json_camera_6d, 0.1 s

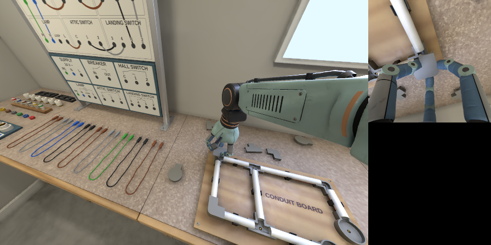R 143 110 511, -4 73 69, -38 -64 66, 31, tips 0 -24 146, 20 12 146, -19 12 146. Base. Camera 483, 0 -76 -65
{"arm": {"position": [0.143, 0.110, 0.511], "rotation": [-0.924, 0.236, -0.301, -0.380, -0.645, 0.663], "gripper": 0.031, "thumb": [0.000, -0.024, 0.146], "index": [0.020, 0.012, 0.146], "middle": [-0.019, 0.012, 0.146]}, "base": [0.000, 0.000, 0.000]}

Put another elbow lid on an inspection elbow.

{"arm": {"position": [0.149, 0.127, 0.501], "rotation": [-0.888, 0.287, -0.360, -0.460, -0.607, 0.649], "gripper": 0.016, "thumb": [0.000, -0.015, 0.143], "index": [0.009, 0.005, 0.141], "middle": [-0.007, 0.004, 0.141]}, "base": [0.000, 0.000, 0.000]}
